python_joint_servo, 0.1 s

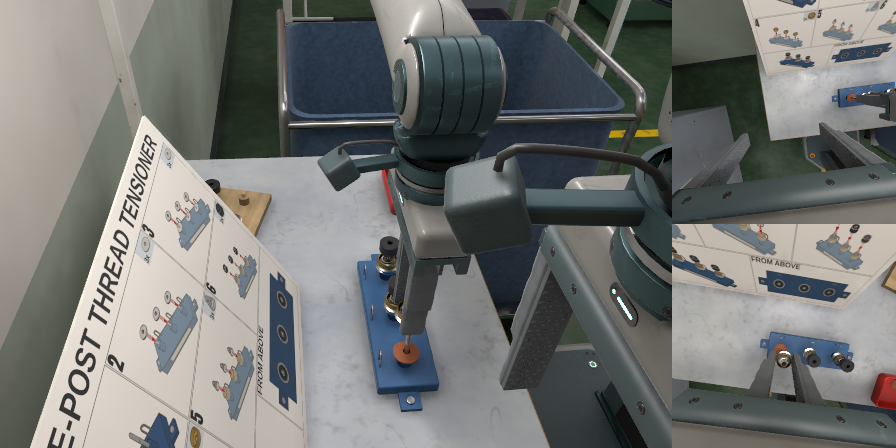R joints 99 -3 -97 88 -81 83 -89, 527 156 101, 0 0 -100, -1 -100 0, 29. L joints -26 127 30 111 120 -77 36, 505 404 245, 0 0 -100, 0 -100 0, 128. Torso joints 669. Base. Camera 656 531 555, -9 -75 -66, -99 10 2
right.servo_j([1.728, -0.060, -1.688, 1.533, -1.414, 1.453, -1.559])
right.gripper.move(0.029)
left.servo_j([-0.456, 2.213, 0.524, 1.944, 2.099, -1.351, 0.626])
left.gripper.move(0.128)
torso.move(0.669)
base.move(0.000, 0.000, 0.000)

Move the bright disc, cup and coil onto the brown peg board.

right.servo_j([1.745, 0.039, -1.692, 1.584, -1.402, 1.458, -1.570])
right.gripper.move(0.000)
left.servo_j([-0.458, 2.214, 0.524, 1.945, 2.098, -1.349, 0.627])
